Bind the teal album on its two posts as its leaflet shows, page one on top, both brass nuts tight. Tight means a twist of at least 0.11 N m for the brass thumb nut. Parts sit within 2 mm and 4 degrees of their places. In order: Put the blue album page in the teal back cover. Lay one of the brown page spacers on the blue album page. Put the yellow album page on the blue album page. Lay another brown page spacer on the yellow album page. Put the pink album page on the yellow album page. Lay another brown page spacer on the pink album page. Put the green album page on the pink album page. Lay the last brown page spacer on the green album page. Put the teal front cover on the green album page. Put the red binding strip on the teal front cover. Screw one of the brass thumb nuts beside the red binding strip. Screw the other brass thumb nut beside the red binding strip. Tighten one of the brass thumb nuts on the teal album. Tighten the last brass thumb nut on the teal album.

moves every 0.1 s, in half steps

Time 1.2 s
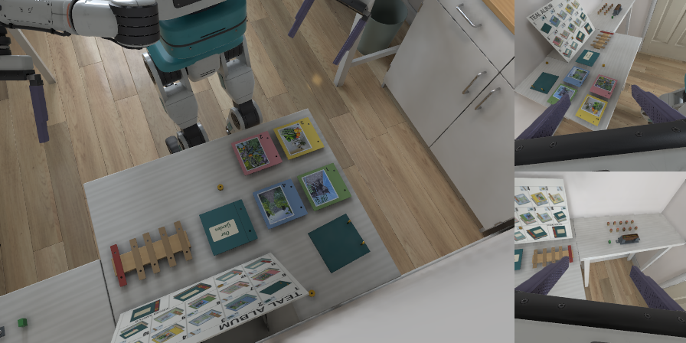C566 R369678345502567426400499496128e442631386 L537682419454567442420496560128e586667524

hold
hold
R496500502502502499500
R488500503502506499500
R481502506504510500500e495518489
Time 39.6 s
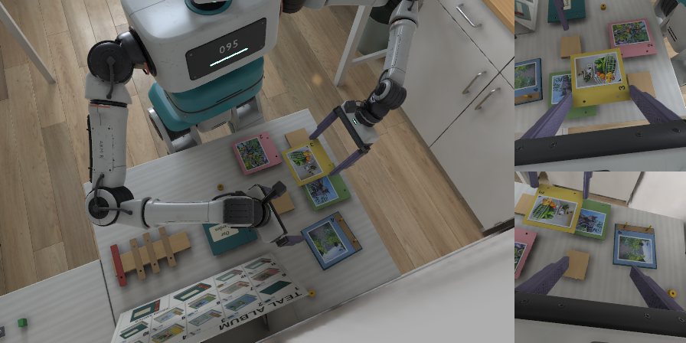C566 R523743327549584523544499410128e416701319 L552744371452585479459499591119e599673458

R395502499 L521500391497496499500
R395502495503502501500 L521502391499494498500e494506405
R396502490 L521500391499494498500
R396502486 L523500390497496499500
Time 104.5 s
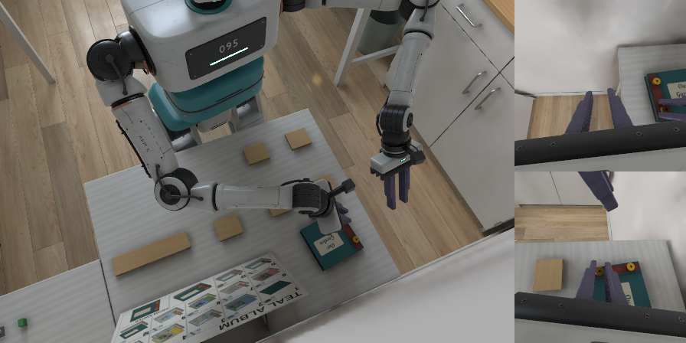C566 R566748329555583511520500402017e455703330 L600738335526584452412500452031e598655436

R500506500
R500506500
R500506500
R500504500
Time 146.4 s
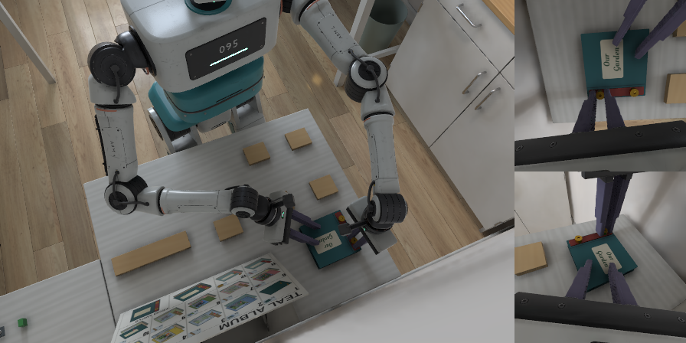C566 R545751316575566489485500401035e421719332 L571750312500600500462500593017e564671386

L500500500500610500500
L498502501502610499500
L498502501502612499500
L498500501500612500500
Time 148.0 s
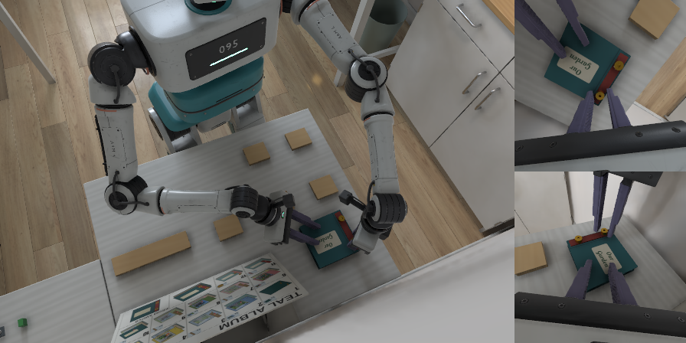C566 R545751316575566489485500401035e421719332 L571750312501600500535500594028e564671386

L499500498500384500500
L500502500500384500500
L502502499500384500500
L502500499500384500500
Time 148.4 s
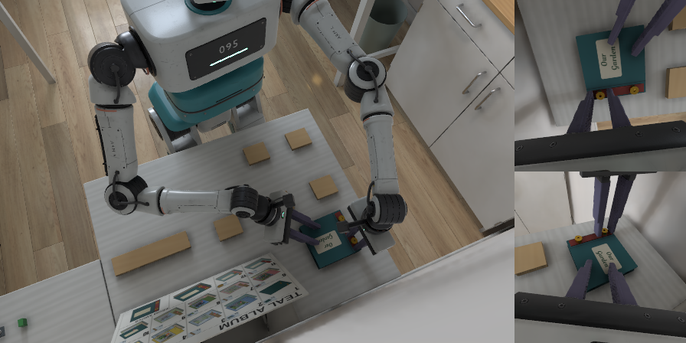C566 R545751316575566489485500401035e421719332 L571750312501600500451500587028e563670385

L500502500500384500500
L500502500498384501500
L500500500498384501500
L502500499500384500500
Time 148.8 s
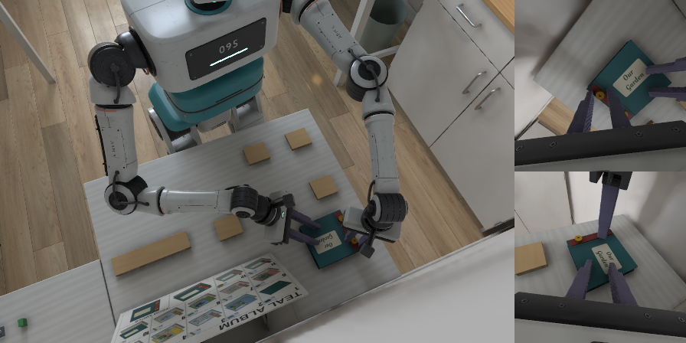C566 R545751316575566489485500401035e421719332 L571750312500600500401500517028e564670386

L501500497500384500500
L500502500500384500500
L502502499500384500500
L502500499500384500500
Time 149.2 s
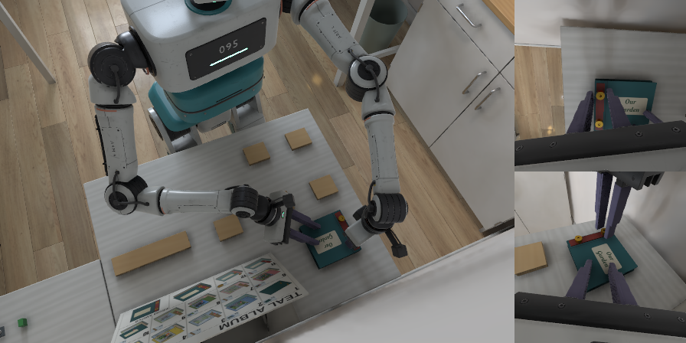C566 R545751316575566489485500401035e421719332 L571750312500600500424500435028e564670386

L500500500502384499500
L500500500502384499500
L499502498500386500500
L502502499499384498500
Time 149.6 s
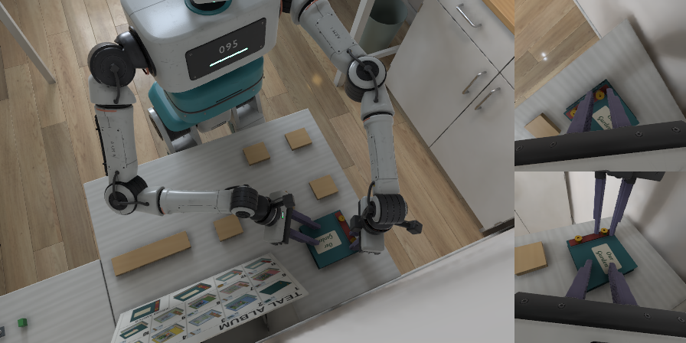C566 R545751316575566489485500401035e421719332 L571750312500600500501500400028e563670385

L500500500500384500500
L500500500500384500500
L500500500500384500500
L500502500500384500500
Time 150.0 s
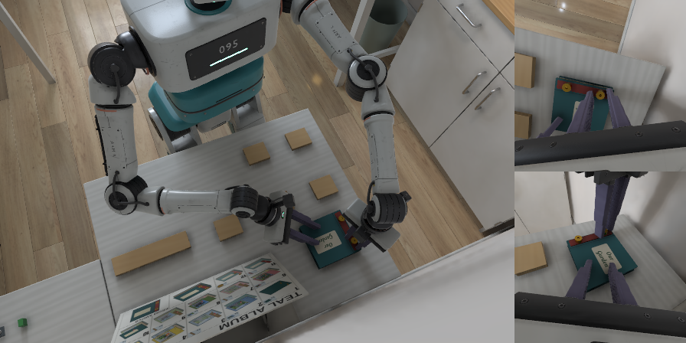C566 R545751316575566489485500401035e421719332 L571750312500600500578500437028e564669386

L502502499500392500500e497492499
L502502499500432500500
hold
hold
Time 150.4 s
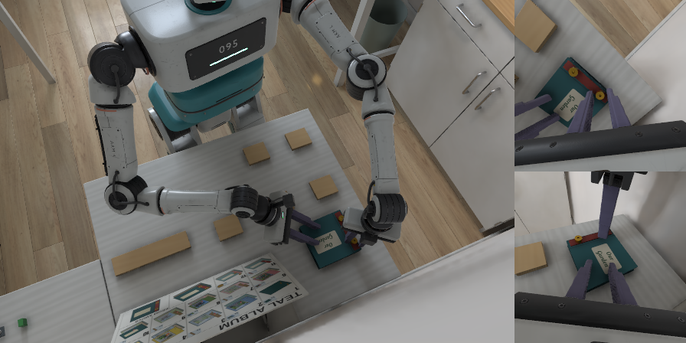C566 R545751316575566489485500401035e421719332 L571750312500600500597500474028e563668385

hold
L500500500500500500472
hold
hold
hold
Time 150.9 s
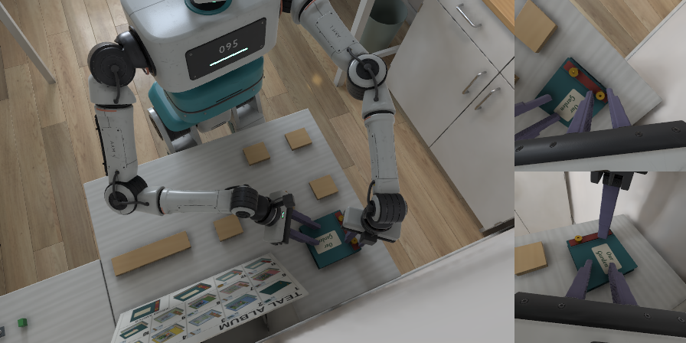C566 R545751316575566489485500401035e421719332 L571750312500600500597499474019e564668385

hold
hold
L500502500500526500500
L500502500500574500500
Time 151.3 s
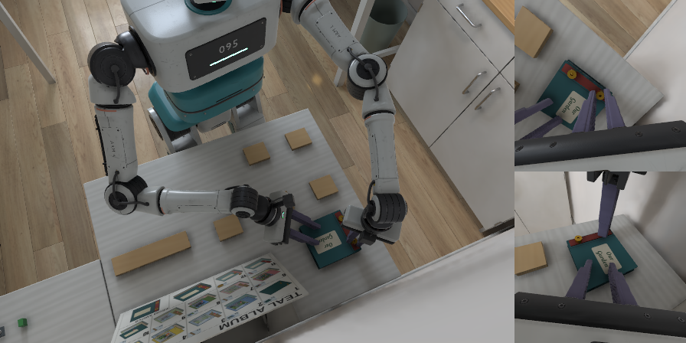C566 R545751316575566489485500401035e421719332 L571750312500600500591499459017e564668385

L500502500500606500500
L500502500502614499500
L500502500502614499500
L500502500500616500500
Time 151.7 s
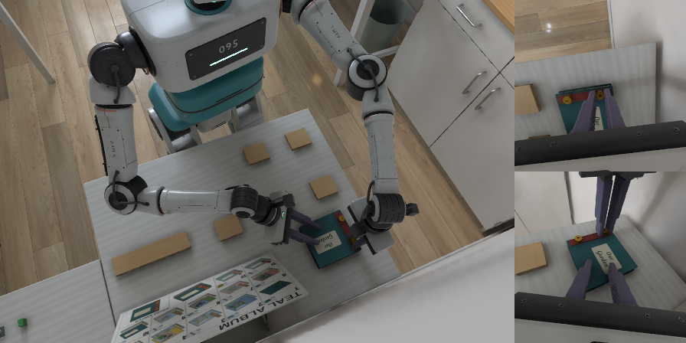C566 R545751316575566489485500401035e421719332 L571750312501600500529500404017e563669385

L500502500501616502500
L500502500501616502500
L500502500500616500500
L500502500500616500500
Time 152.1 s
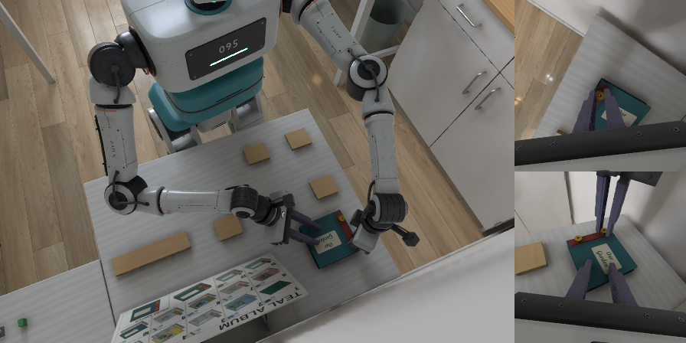C566 R545751316575566489485500401035e421719332 L571750312500600500454500411017e564669386

L500502500500616500500
L500502500502616499500
L500502500502616499500
L500502500500616500500
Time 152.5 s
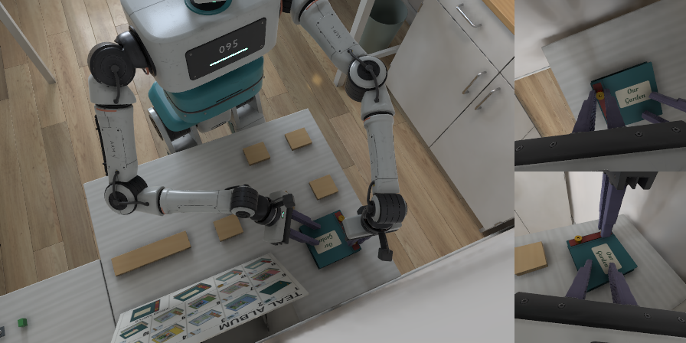C566 R545751316575566489485500401035e421719332 L571750312501600500402501479017e564670386

L500502500500616500500
L500502500502614499500
L500502500502614499500
L500502500500616500500
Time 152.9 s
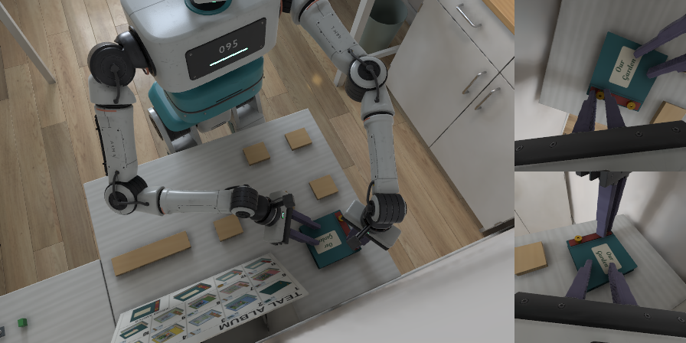C566 R545751316575566489485500401035e421719332 L571750312501600500421501561017e564670386

L500502500501616502500
L500502500503616501500
L500502500502616499500
L500502500500616500500
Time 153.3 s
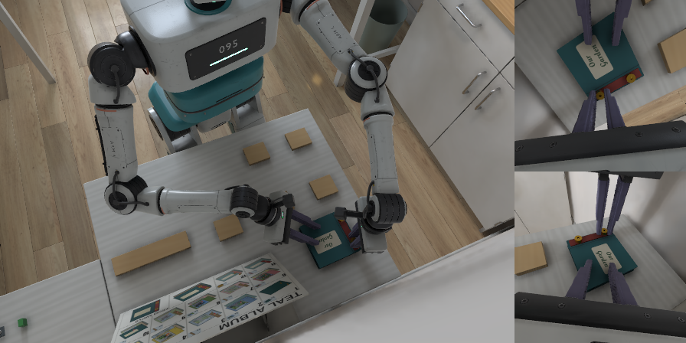C566 R545751316575566489485500401035e421719332 L571750312501600500508500600017e564671386

L500502500501616502500
L500502500500616500500
L499502498500616500500
L499502498502616499500
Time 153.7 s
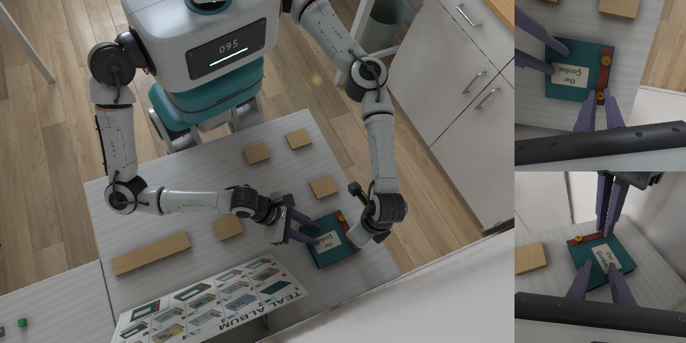C566 R545751316575566489485500401035e421719332 L571751312500600500582500557017e564671386

L500502500502588499511
L500502500500542500500
L500502500500512500500
hold
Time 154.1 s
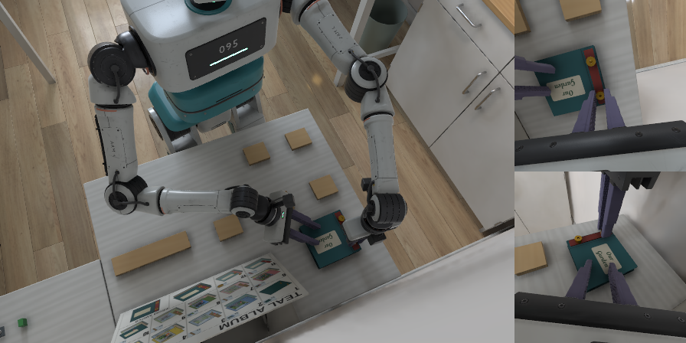C566 R545751316575566489485500401035e421719332 L571751312500600500595500530017e564671386

hold
L501500497
L501500497500472500500
L502500499500426500500
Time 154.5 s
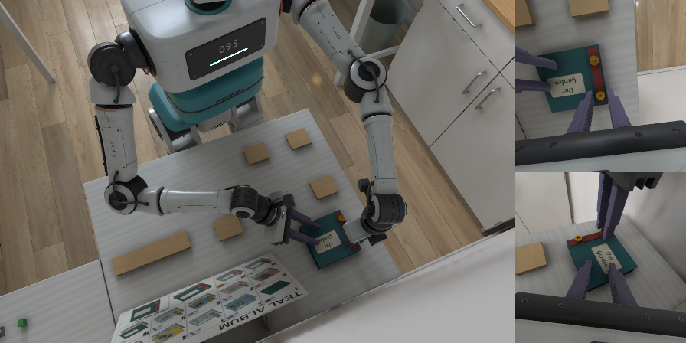C566 R545751316575566489485500401035e421719332 L571751312500600500589500545028e564671386

L502500499500396500500
L502500499500386500500
L500502500500384500500
L500502500500384500500
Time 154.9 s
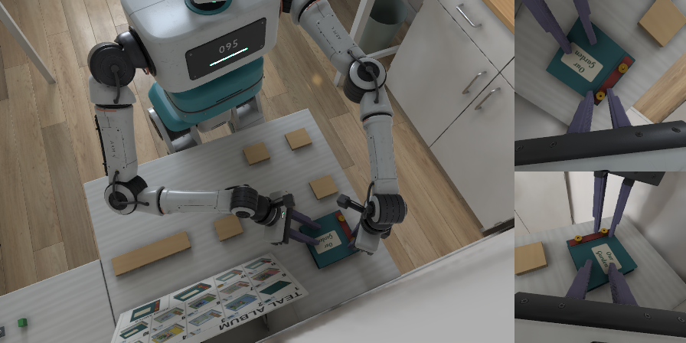C566 R545751316575566489485500401035e421719332 L571751312500600500524500597028e563671386

L502500499500384500500
L502500499500384500500e499492498
L500500500500384500500
L500502500499384498500
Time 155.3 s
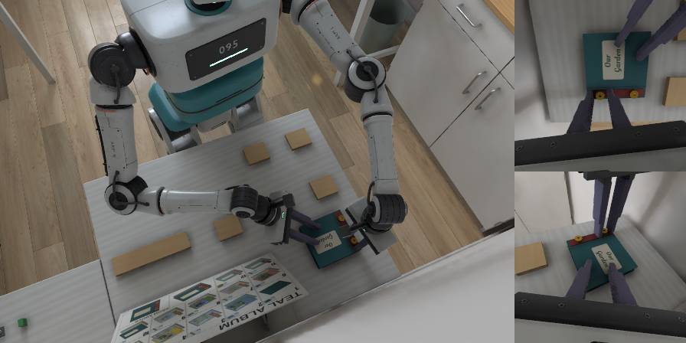C566 R545751316575566489485500401035e422719332 L571751312500600500440500580028e563670385

L502502499499384498500
L502500499498384501500
L499500498498384501500
L499500498500384500500
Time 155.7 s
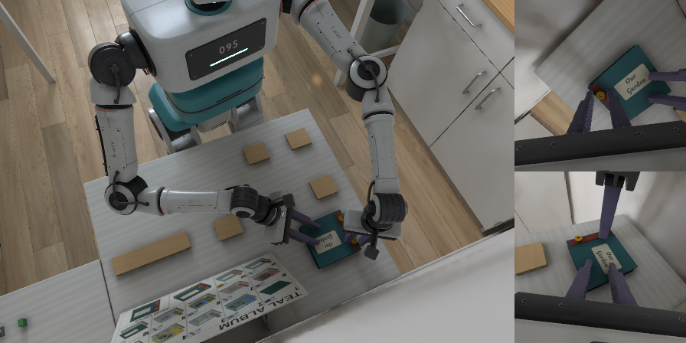C566 R545751316575566489485500401035e422719332 L571751312500600500400500505028e564670386

L499502498500384500500
L500502500500384500500
L502500499500384500500
L502500499500384500500
